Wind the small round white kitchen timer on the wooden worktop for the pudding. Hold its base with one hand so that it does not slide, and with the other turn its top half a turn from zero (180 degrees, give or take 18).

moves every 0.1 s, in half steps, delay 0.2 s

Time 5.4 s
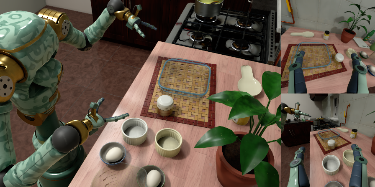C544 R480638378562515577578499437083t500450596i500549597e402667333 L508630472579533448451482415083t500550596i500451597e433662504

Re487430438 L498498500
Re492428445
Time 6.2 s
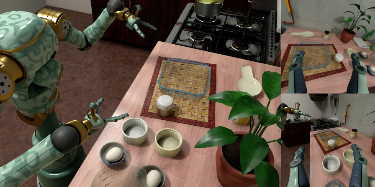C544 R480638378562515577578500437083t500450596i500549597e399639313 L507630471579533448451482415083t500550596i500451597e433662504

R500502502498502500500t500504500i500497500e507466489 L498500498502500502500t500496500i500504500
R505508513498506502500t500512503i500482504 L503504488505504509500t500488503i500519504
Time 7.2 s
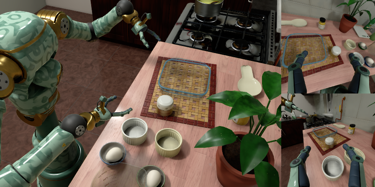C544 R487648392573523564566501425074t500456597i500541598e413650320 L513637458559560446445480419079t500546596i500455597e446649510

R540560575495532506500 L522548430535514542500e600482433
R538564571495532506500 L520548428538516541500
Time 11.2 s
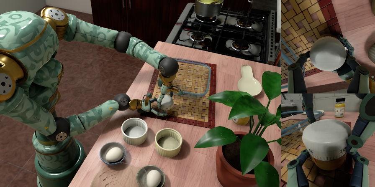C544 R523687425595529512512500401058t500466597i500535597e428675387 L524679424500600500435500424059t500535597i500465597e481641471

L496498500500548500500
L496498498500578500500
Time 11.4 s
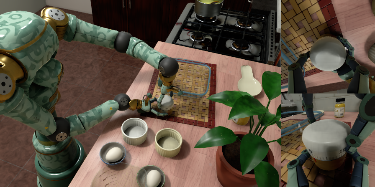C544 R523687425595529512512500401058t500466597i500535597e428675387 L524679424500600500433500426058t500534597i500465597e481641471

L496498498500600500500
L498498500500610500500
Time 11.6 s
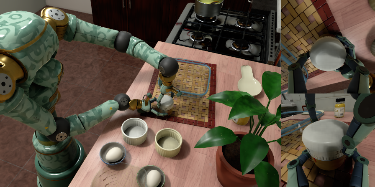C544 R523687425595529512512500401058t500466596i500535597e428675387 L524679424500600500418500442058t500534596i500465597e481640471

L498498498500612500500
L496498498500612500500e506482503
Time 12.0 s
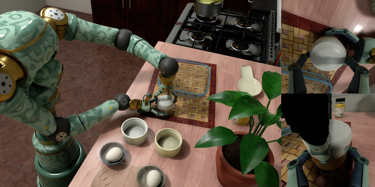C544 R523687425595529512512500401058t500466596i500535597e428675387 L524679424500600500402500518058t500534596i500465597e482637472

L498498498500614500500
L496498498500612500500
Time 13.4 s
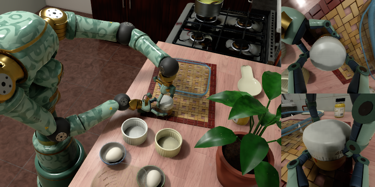C544 R523687425595529512512500401058t500467596i500535596e428675387 L524679424500600500576500566058t500534596i500465597e484632473

Rt500501500i500492500 Lt500501500i500506500
Rt500498500i500502500 Lt500502500i500498500
Rt500496500i500504500 Lt500503500i500495500
Rt500491500i500510500 Lt500508500i500489500
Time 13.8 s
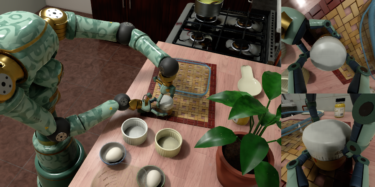C544 R523687425595529512512500401062t500464596i500536596e428675387 L524679424500600500576500565062t500537596i500464597e484632473

Rt500484499i500515499 Lt500516499i500487500
R496498498t500488500i500510500 L498496498t500511500i500491500
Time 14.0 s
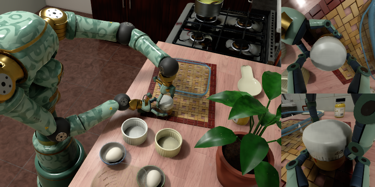C544 R523687425595529512513500401069t500461596i500540597e428675387 L524679425500600500576500565069t500540596i500460597e484632473

Rt500495500i500504500 Lt500504500
Ri500499501
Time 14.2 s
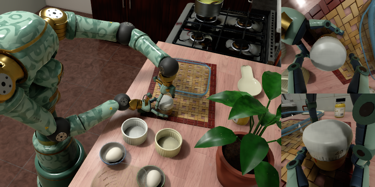C544 R523687425595529512513500401083t500450596i500551596e428675386 L524679424500600500576500565083t500551596i500451597e484632473

hold
R492496497 L496494500t500499500
R484494496i500499500 L496486500
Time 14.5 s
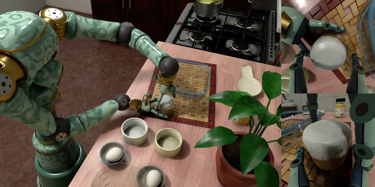C544 R523687425595529512513500401083t500450596i500550596e428675386 L524679424500600500576500565083t500550596i500451597e484632473

R468488496 L496468498
R451480492 L496450498
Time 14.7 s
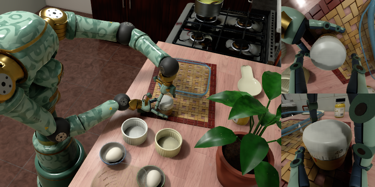C544 R522687424595529512513500401083t500450596i500550597e427676386 L524678425500600500576500565083t500550597i500451597e484632473

R437468491 L496436500
R429460490e459516475 L498426500
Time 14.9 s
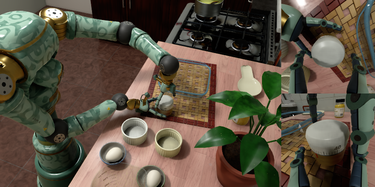C544 R519685424595529512513500401083t500450596i500549597e423677385 L524674424500600500576500565083t500549596i500451597e484630474

R437456491e466512478 L498428498
R451458492e477508487 L496440498
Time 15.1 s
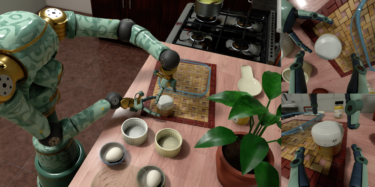C544 R512682423595529512513500401083t500450596i500549597e418679382 L524667425500600500576500565083t500549596i500451597e485626474

R468470494e489504495 L496460498
R484486498 L498480500
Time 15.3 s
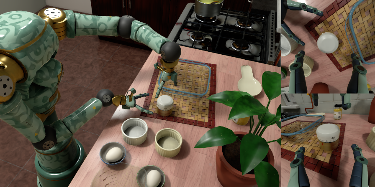C544 R506677422595529512513500401083t500450596i500549597e415680380 L524660424500600500576500565083t500549596i500451597e485624474

hold
hold
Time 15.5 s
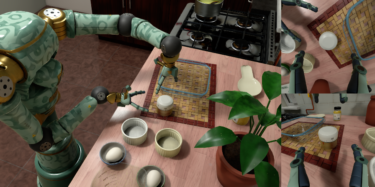C544 R503675422595529512513500401083t500450596i500549597e414681380 L524656424500600500576500565083t500549596i500451597e485623474

L496498498
hold
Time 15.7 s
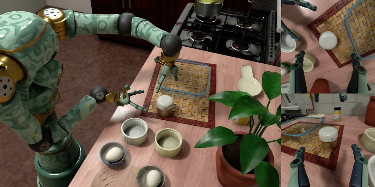C544 R503675422595529512513500401083t500450596i500549597e414681380 L524656425500600500576500565083t500549596i500451597e485623474

hold
hold
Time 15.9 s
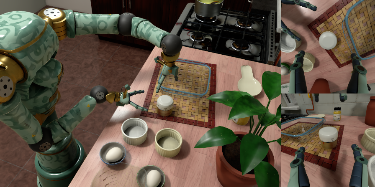C544 R503675422595529512513500401083t500450596i500549597e414681380 L524656424500600500576500565083t500549596i500451597e485623474

hold
hold
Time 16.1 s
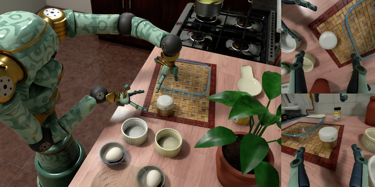C544 R503675422595529512513500401083t500450596i500549597e414681380 L524656424500600500576500565083t500549596i500451597e485623474

hold
hold
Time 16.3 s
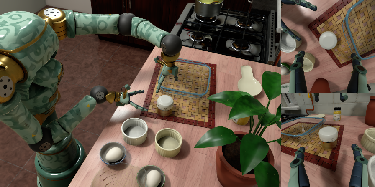C544 R503675422595529512513500401083t500450596i500549597e414681380 L524656424500600500576500565083t500549596i500451597e485623474

done
